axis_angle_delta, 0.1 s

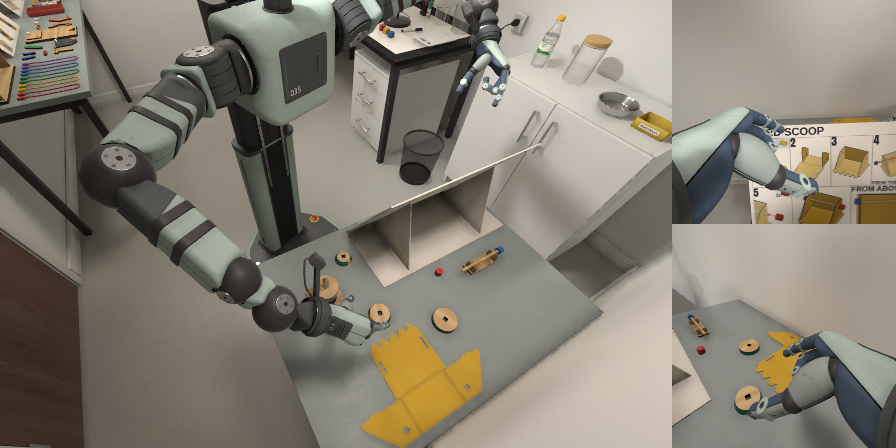R 571 -276 128, -6 69 -72, 100 7 -1, 49, tips 13 -3 105, 13 81 106, 5 36 62, -8 34 56. L 474 200 345, 4 -71 -70, -100 -5 -1, 48, tips 12 2 105, 12 -81 105, 5 -36 62, -9 -33 55. Base. Camera 675 -494 701, -41 46 -79, 73 68 2

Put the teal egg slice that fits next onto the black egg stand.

right position: 3.3 4.1 -1.9; rotation: -0.02 0.00 -1.00 10.0; gripper: 4.9; thumb: 0.0 0.0 -0.1; index: 0.0 0.0 0.0; middle: 0.0 0.0 0.0; ring: 0.0 0.0 0.0
left position: 0.0 0.0 0.0; gripper: 4.9; thumb: 0.0 0.0 0.0; index: 0.0 0.0 0.0; middle: 0.0 0.0 0.0; ring: 0.0 0.0 -0.1
base: 0.0 0.0 0.0
